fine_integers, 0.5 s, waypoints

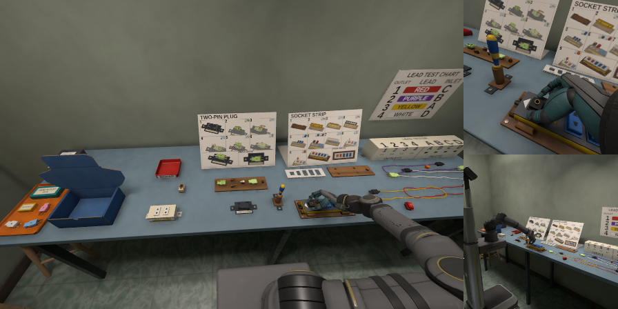R 406 -231 49, 1 56 -83, 100 -2 0, 20, tips 13 17 105, 13 62 105, 5 37 58. Base. Camera 22 152 724, 73 -5 -68, -7 -100 0
40631,-23065,4878,-19004,-18637,-5899,1991,1316,1700,10481,1286,6190,10537,547,3712,5848,0,0,0

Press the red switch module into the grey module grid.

40565,-24718,7339,-19005,-18638,-5898,2025,1329,1597,10482,1289,6227,10536,547,3612,6248,-4,-23,-1
